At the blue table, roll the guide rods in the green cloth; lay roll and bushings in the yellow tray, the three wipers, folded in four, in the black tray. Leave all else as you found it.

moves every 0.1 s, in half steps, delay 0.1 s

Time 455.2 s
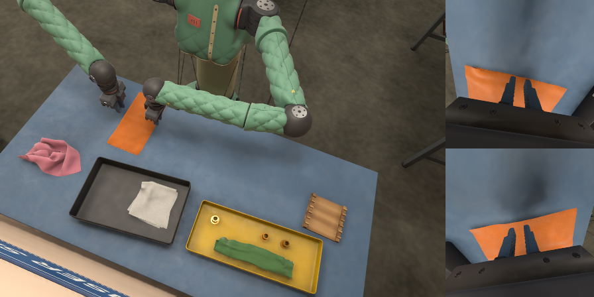C563 R414761421507600497531500595018e327669510 L453761408492600503468500405019e581698381

L502500500
hold
hold
R504500500500500500529 L500500502500500500529
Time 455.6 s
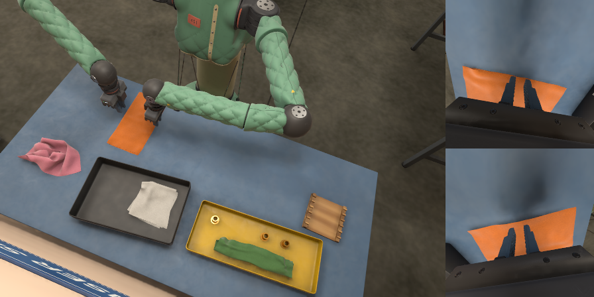C563 R414761422507600497532500595018e327669510 L453761408492600502467500406019e581699381

R506504500 L494502504
R508510498 L486508508
R510514498 L480514510
R512518498 L476518512500502502500e472516496
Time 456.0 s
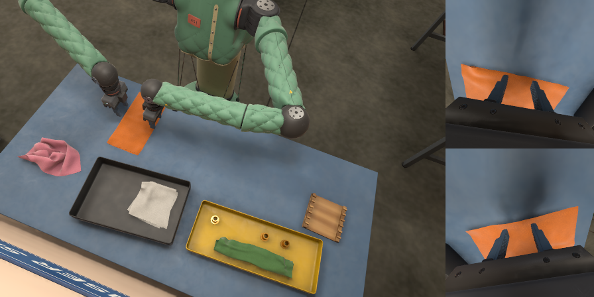C563 R415763421507600497532500595047e327669509 L451763409492600503467500406048e579699381

R512518498 L476516512e470512498
R512514498e508508478 L480514510
R508510502 L486512508502500500500
R506500500500502502500 L490500506
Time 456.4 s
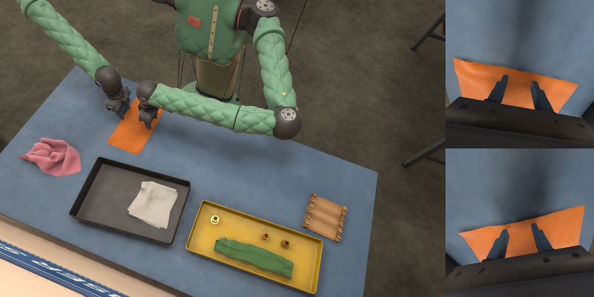C563 R417767421507600498532500595047e328671506 L446767410492600503466500406048e573701380

R504504502 L498504506
R504500500500500500500 L500500502
hold
hold
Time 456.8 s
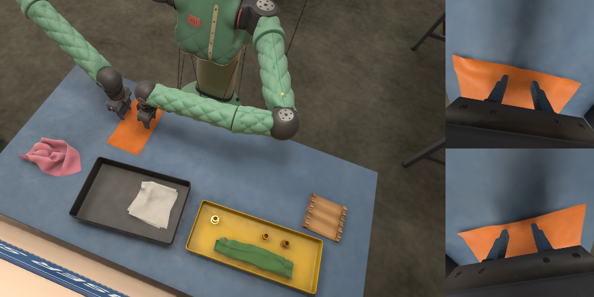C563 R417768421507600498533500595047e329670504 L445768411492600504466501406048e571701380

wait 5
R504500502 L502502502
R504506502 L500506502
R502514502 L500512502
R500518502 L498518502498498500500
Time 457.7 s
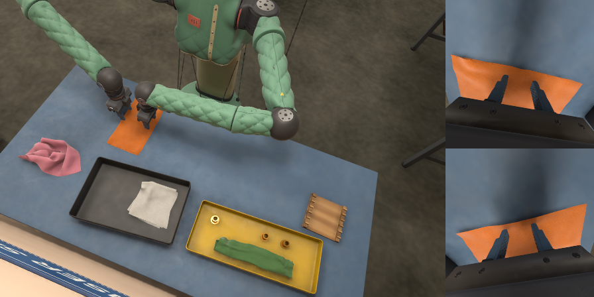C563 R418769421507600498533500595047e329671504 L444769411492600504466501406048e571702380

R502518502 L498518502
R502512502 L500514502
R502506502 L500508502
R504502502
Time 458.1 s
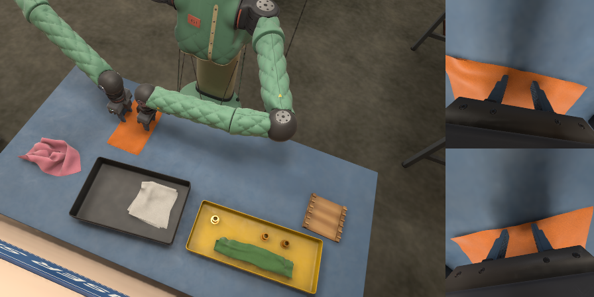C563 R417773421507600498533500595047e328673503 L444773411492600503467500406048e570704380

L502498502
R502498500 L502498502
hold
hold
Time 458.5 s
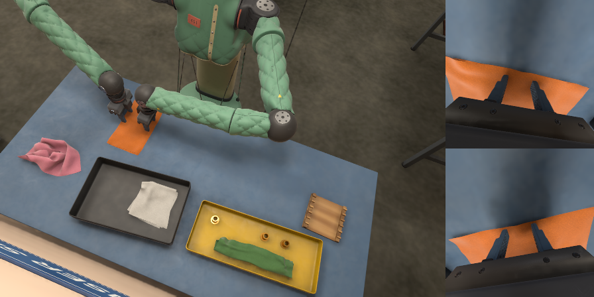C563 R417774421507600498533500595047e328673503 L444774411492600503467500406048e570705380

R502498502
R502500502 L502500502
R504504502 L502504502
R504506500 L502506502
R502506500 L502506502
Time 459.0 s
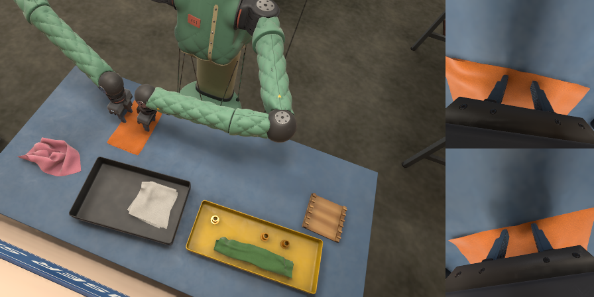C563 R417774421507600498533500595047e328673503 L444774412492600503467500406048e569705380

hold
R502506502
hold
hold
R502506500500500500497 L502506502500500500497
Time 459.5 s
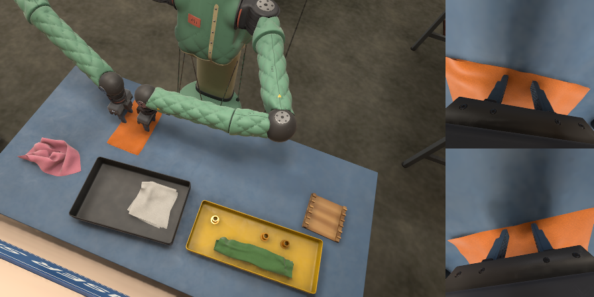C563 R418774421506600498533500595047e328674503 L444774412492600503467500406048e569705380

hold
R502504502500500500497 L502504502
L502504500500500502497
R502506502500500500497
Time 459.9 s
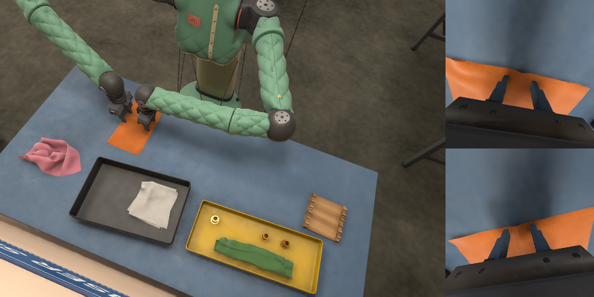C563 R417774421506600498533500595043e328674503 L443774412492600503467500406043e569705380

L502504502500500500497
R502504502500500500497
L502504502500500500497
R502504502500498500497
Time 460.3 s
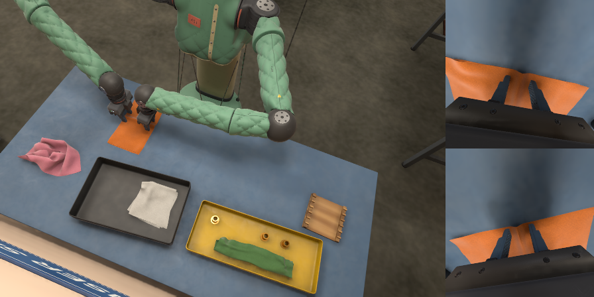C563 R417774421506600498533500594038e328674503 L443774411492600503467500406038e569705380

L502506502500500502497
R504506502500500500497
L502504502500500500497
R502504502500500500497
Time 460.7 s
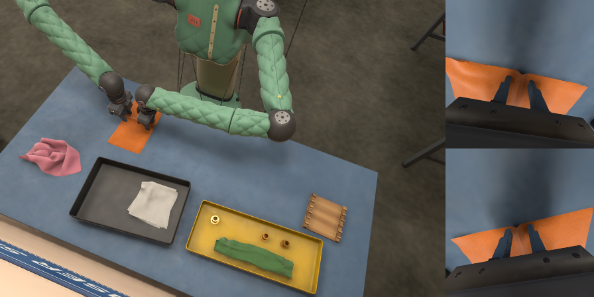C563 R418774421506600498532500595032e328674503 L443774412492600503467500406033e569705380

L502504500500500500497
R502506502500500500497
L502506502500500500497
R502504502500500500497
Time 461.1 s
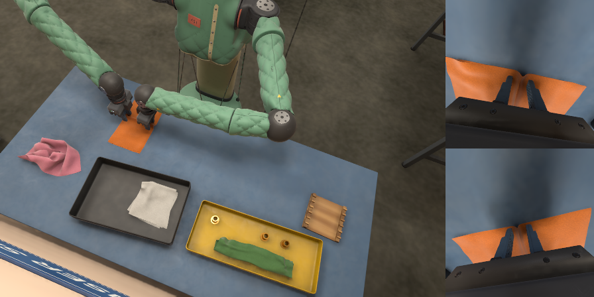C563 R417774421506600498532500595027e328674503 L443774411492600502467500406029e569705380

L504504502500500502497
R502506502500500500497
L502506502500500500497
R504504502500500500497
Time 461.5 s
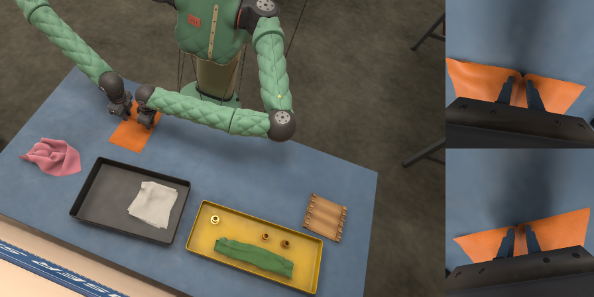C563 R417774421507600498532500595022e328674503 L443774412491600502467499406025e569705380

L502506502500500500497
R502506502500500500497
L502504500500500500497
R502506502500500500497
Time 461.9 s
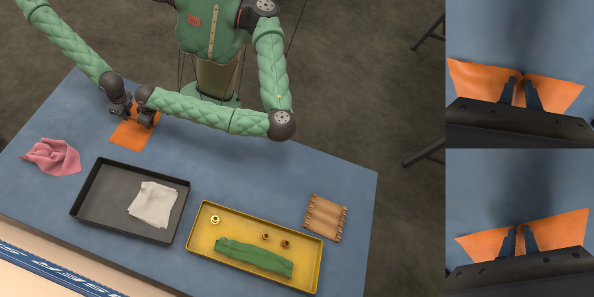C563 R418774421506600498532500595018e328674503 L443774412492600502467499406020e569705380

R502504502 L502506502500500500497
R502504502500500500497
R502506502 L504504502500500502497
R502506502500500500497
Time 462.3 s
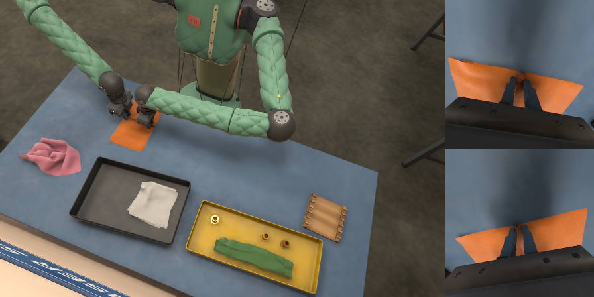C563 R417774421507600498532500595014e328674503 L443774412492600502467500406016e569705380

L502506502500500500497
R502504502500500500497
L502506500500500500497
R502506502500500500497
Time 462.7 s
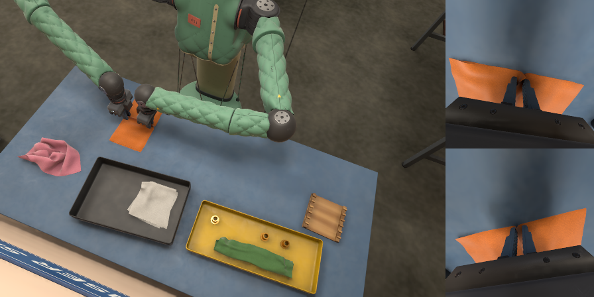C563 R417774421507600498533500595011e328674503 L443774412492600502467499406012e569705380

L504504502500500500497
hold
L502506502500500500497
R502504502500500500497
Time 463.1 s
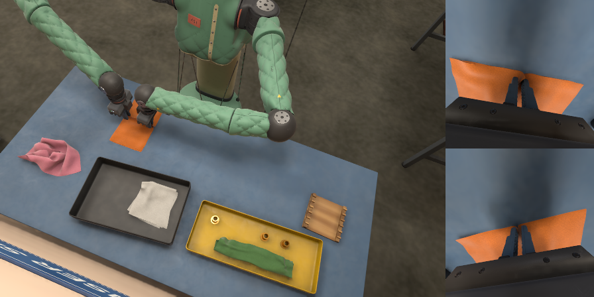C563 R417774421507600498533500595009e328674503 L443774411492600502466499406005e569705380

hold
hold
R504506502 L504504502500500500497
hold
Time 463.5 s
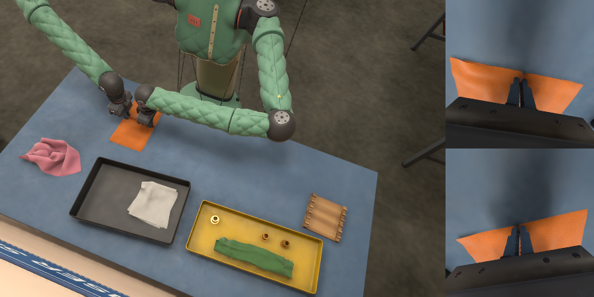C563 R417774421507600498533500595006e328674503 L443774411492600502467499406003e569705380

L502506502
hold
R502504502
L502506502502500502507
hold
R504506502 L504504502
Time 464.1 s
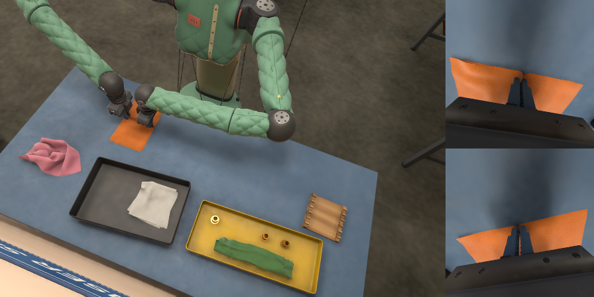C563 R417774421507600498533500595006e328674503 L443774411492600502467499406003e569705380

L504506502500500500500
hold
hold
hold
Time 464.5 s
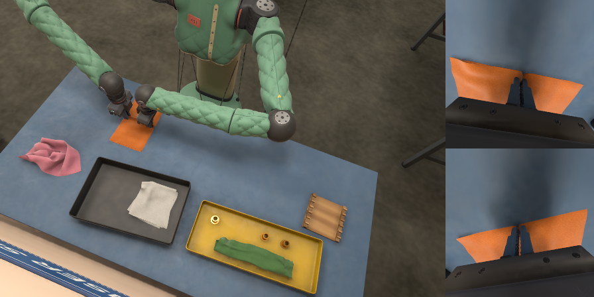C563 R417774421507600498533500595006e328674503 L443774411491600502466499406004e569706380

R502504502
hold
hold
R504506502
hold
hold
hold
R502504502
hold
hold
R502506502
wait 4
R504506502500500500490 L502504502500500500490
hold
hold
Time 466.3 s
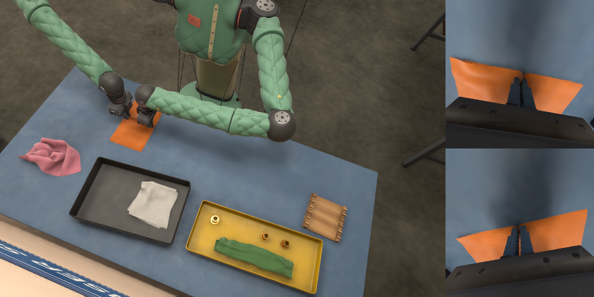C563 R418774421506600498533500595005e328674503 L443774411492600502466499406003e569706380

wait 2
R502502504 L504502502
R502498504 L504498502
R502490502 L502490502
R504480502 L502480502
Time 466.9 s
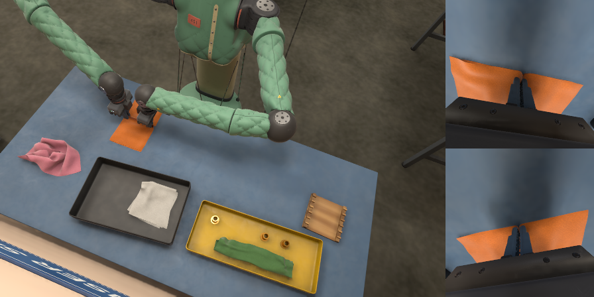C563 R417774421507600498533500595004e328674503 L443774411491600502466499406003e569706380

R504468502 L504468502
R502460502 L504462502
R502456502 L504458502502500498500
R502456500 L502456500
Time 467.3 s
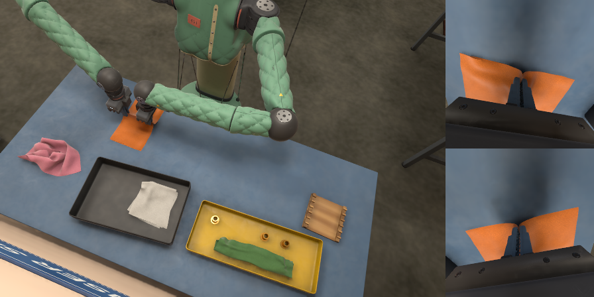C563 R418768421507600498533500595004e328672505 L444768412492600503467500406003e570703380

R502454498500498500500e506482500 L500454498
R500454498 L502454498
R502452498 L502452498e496474502
R502452498 L500452498e500476500
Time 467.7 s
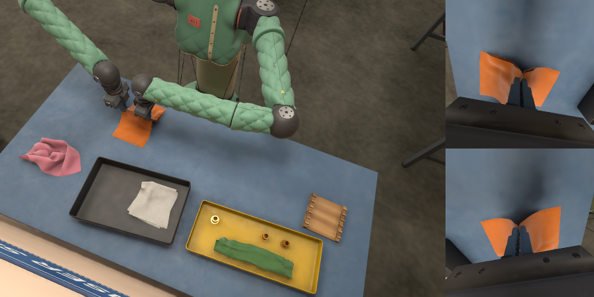C563 R417758420507600498532500595004e328668507 L443758411492600503467501406003e570699380

R502454498 L500454498
R500454498 L500454498
R502456498 L502456498
R502452498 L500452498
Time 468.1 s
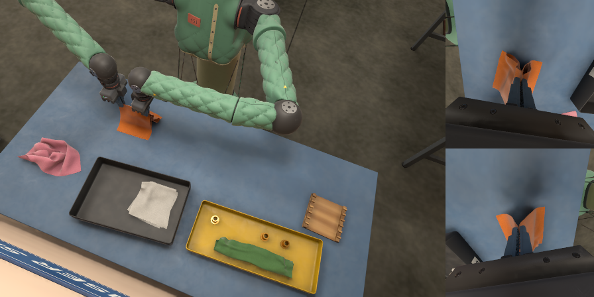C563 R417749420507600498532500595004e328664509 L443749410492600503467501406003e570693380

R502452498 L502454498
R502454498 L502454498
R500456498 L500458498e498484502
R500462498 L500464498e498484502
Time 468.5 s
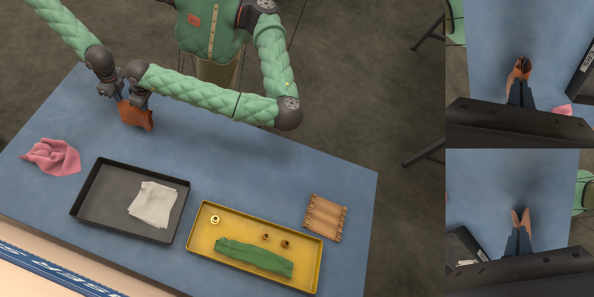C563 R417739419507600498532500595004e329661511 L443739410492600503466501406003e570688381

R502474498 L502474500
R504482500 L502482500
L502494500
R502496500 L502496502
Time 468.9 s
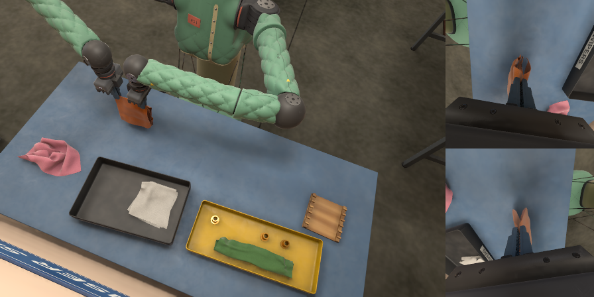C563 R417735419507600498532500595004e329659512 L442735409492600503467501406003e570685381

hold
hold
hold
hold
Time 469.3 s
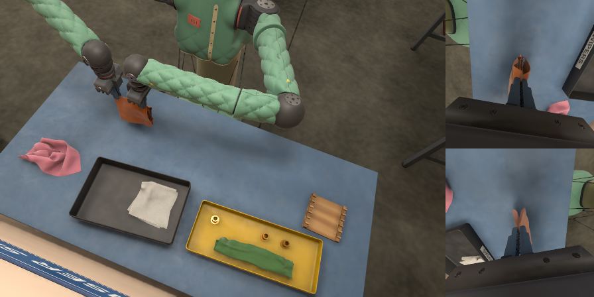C563 R417735419507600498532500595004e329659512 L442735409492600503467501406003e570685381

hold
hold
hold
hold
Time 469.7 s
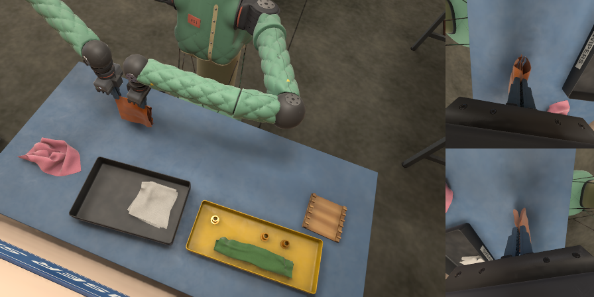C563 R417735419507600498532500595004e329659512 L442735409492600503467501406003e570685381

hold
hold
hold
hold
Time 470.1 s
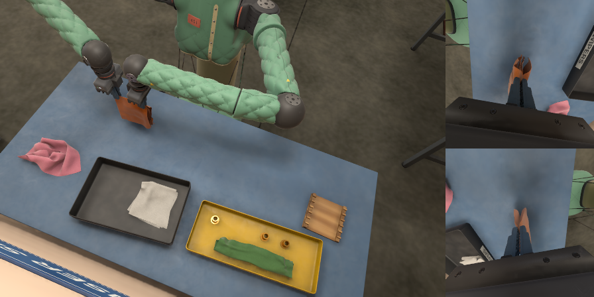C563 R417735419507600498532500595004e329659512 L442735409492600503467501406003e570685381

hold
hold
hold
hold
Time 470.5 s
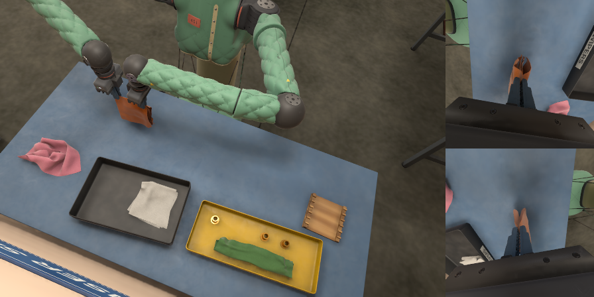C563 R417735419507600498532500595004e329659512 L442735409492600503467501406003e570685381

hold
hold
hold
hold
hold
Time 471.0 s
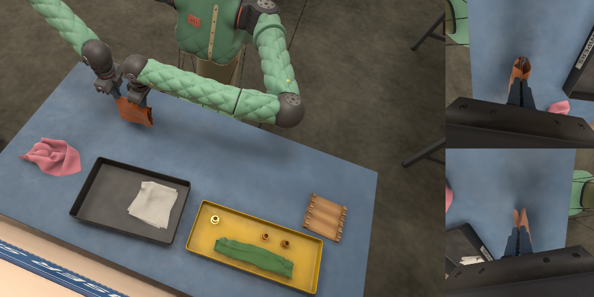C563 R417735419507600498532500595004e329659512 L442735409492600503467501406003e570685381

hold
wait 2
R502494498 L502494498
R500488496 L502490494
R500482490e510490486 L500482490
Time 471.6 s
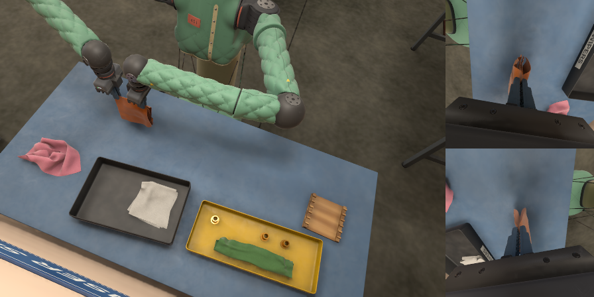C563 R417734418507600498532500595004e329659512 L442734409492600503467501406003e570684381

R498476482e510490484 L498476484
R496470474 L496470476500498500500
R494468468498498502500 L494468468
R493470460 L492468462498498502500
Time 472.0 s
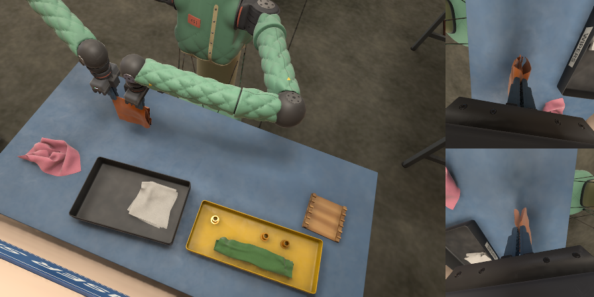C563 R416730414507600498532500595004e331656511 L441730404493600504467501405003e570683382

R493472456 L495472458
R495476452498498500500 L497476454498498500500
R495478448 L495478448496498500500e492498500
R495480444496498502500 L495482446496498502500e494498500
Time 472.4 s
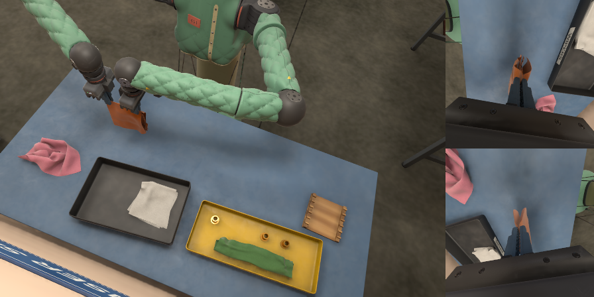C563 R414724403507600497530501595004e334655506 L440724395492600502469500405003e569681382

R495484444 L495484446496498502500e494500500
R495488446496498502500 L497488446496498502500e490508498
R495492444496498502500 L495492446e488508498
R493496446496498502500 L493496448498498502500
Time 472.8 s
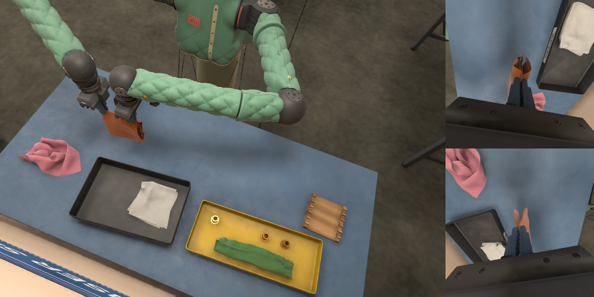C563 R412722391506600495529503596004e337654499 L438722383491600500470497405003e569680382

R493498446496498502500 L493498446496498502500
R491496444 L493496446
R493496444496498500500e525510452 L493496448496498500500
R493496446e525508454 L493496448
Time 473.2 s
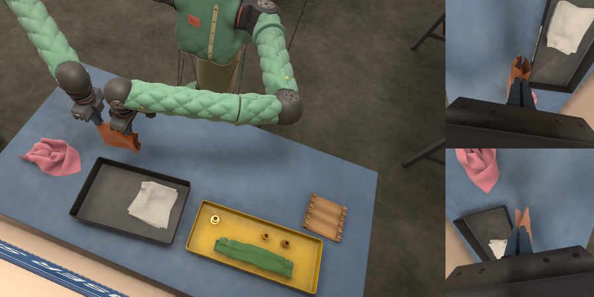C563 R410722378505600493528505596004e341655491 L436722370490600498471496404003e567681382

R493496446496498502500 L493496448496498502500
R493496446496498502500 L493496448496498502500
R491496446496498502500 L493498448e476506500
R491496444496498502500 L491498446498498502500
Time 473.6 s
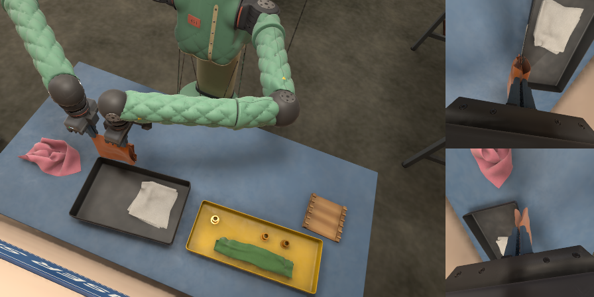C563 R408722367505600492526507596004e346655484 L434722359490599496472494404003e564681382

R491498444 L491496446496496502500
R491496444496498502500 L491498446
R491496444494498502500 L491496446496498502500
R491496444 L491496446494498502500
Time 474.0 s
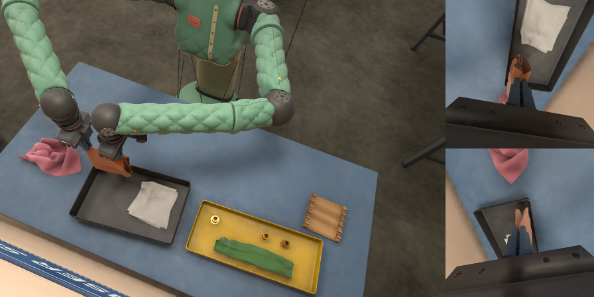C563 R405722354504599490524509597004e350657477 L432722347490599495474492404003e560681382

R489498444496500502500 L493496444e466506502
R491496446494498502500 L491498446494500502500
R489498446494498502500 L489496446494500502500
R491498446494500502500 L489498448494498502500
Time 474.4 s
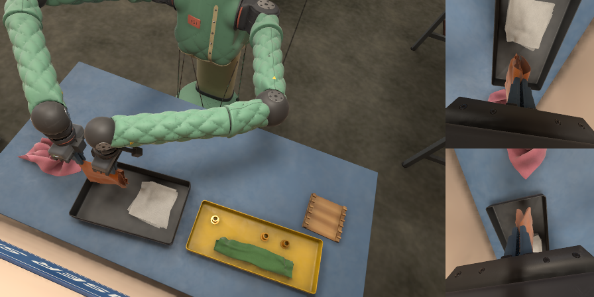C563 R403722341504599487523512596004e356660469 L429722334489599491474489404003e556681382

R489498446494500502500e541522449 L491498446
R491498446e545522449 L489498448494498502500
R489500448494500502500 L489498448
R487508446494500502500 L489506446494500502500
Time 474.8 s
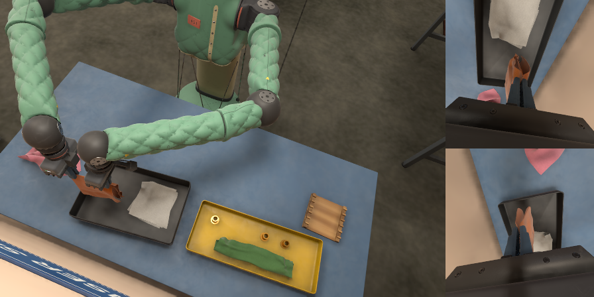C563 R400723329503599484523515596004e362662462 L427723322488599488476485404003e549682382

R485516446494500502500 L487516446494500502500e444518505
R491524456494500502500 L489526456494500502500
R494528474 L492528474
R498528490 L500530490496500500500
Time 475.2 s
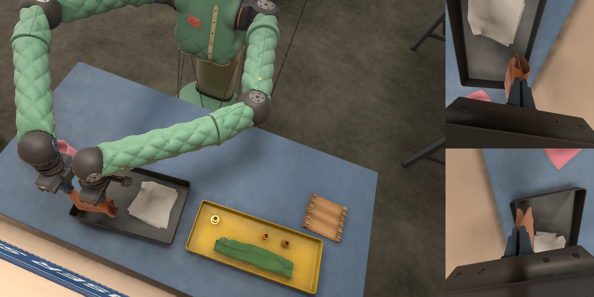C563 R398727318502598480523519596004e368666455 L424727312487598485476482405003e542684383

R500528498 L502528498
R502530500 L502530500
R502530500 L502530500
R502524502 L502526500
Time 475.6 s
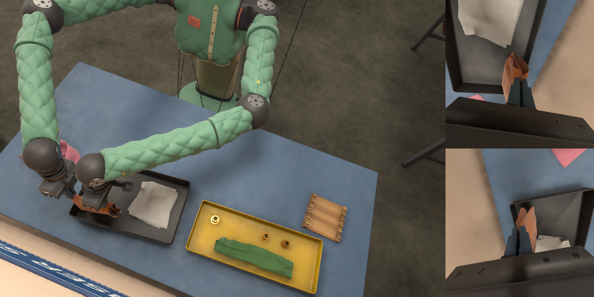C563 R397734317502598480523519595004e368670453 L424734310487598484476481405003e542688382

R502518502 L502520502
R500512502 L502510502
R502506502 L502504502
hold
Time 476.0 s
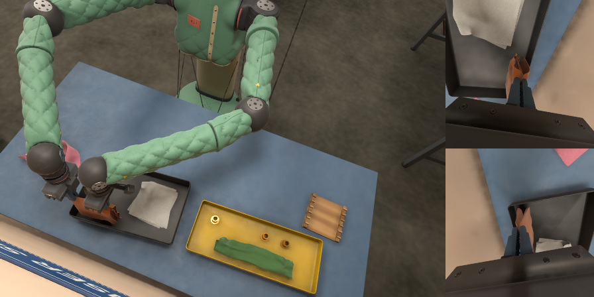C563 R397739317502598480523519595004e368672453 L424739310487598484476481405003e542691382

hold
hold
hold
hold
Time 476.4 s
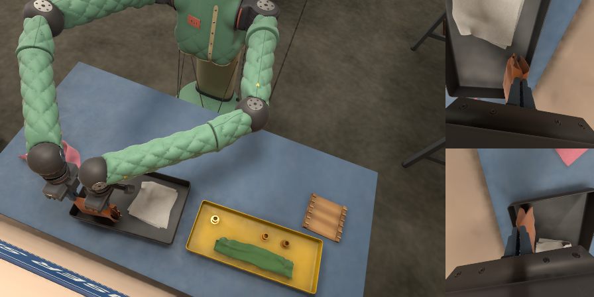C563 R397739317502598480523519595004e368673453 L424739310487598484476481405003e542691382

L502496504
hold
hold
hold
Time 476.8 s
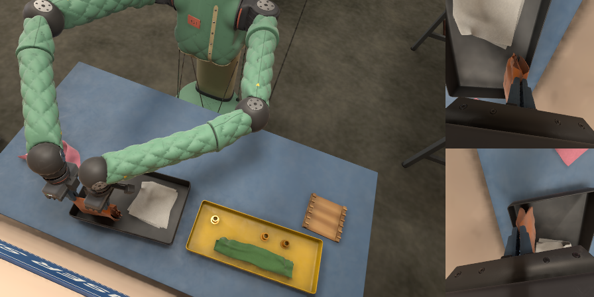C563 R397739317502598480523519595004e368673453 L424739310487598484476481405003e542691382

hold
hold
hold
hold
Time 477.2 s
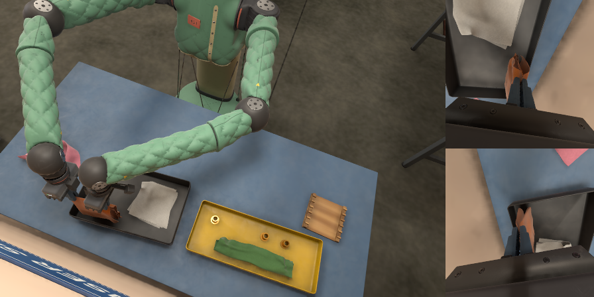C563 R397739317502598480523519595004e368673453 L424739310487598484476481405003e542691382

hold
hold
hold
hold
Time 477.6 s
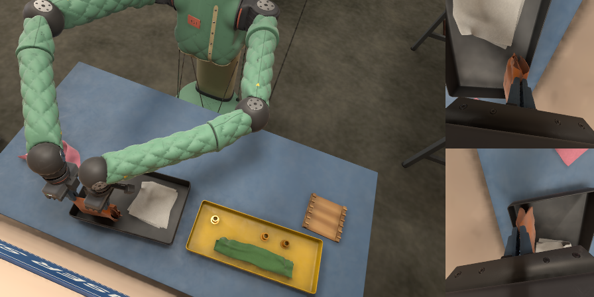C563 R397739317502598480523519595004e368673453 L424739310487598484476481405003e542691382

hold
hold
R502500504 L502498504
R502504506 L502502504
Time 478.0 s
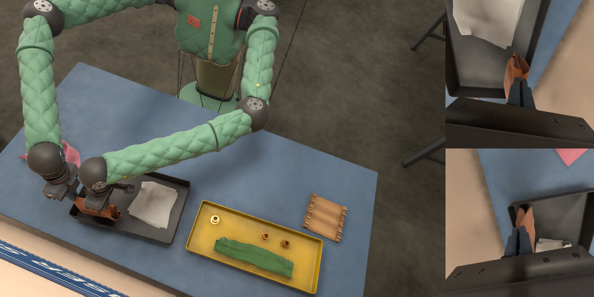C563 R397739317502598480523519595004e368673453 L424739311487598484476481405003e542691382

R502510508 L504510506
R502514510 L504516510e486514502
R504514516498498500500 L504516516e486516500
R506512520 L506512518e492520500
